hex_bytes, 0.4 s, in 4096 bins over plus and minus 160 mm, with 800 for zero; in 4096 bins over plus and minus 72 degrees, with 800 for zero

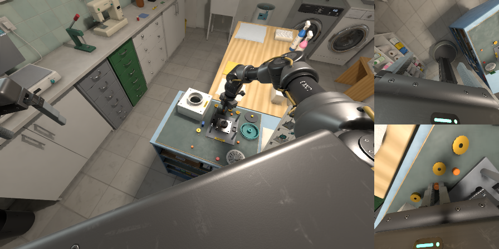R 252 716 561, 0 100 0, 50 0 -87, 13. L -386 290 175, 0 100 0, 94 0 34, 110. Base. Head -20 58. Camera 743, 0 85 53, 100 0 0

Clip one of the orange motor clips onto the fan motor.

79E928695800800800FF7800800800800800800000800800800800800
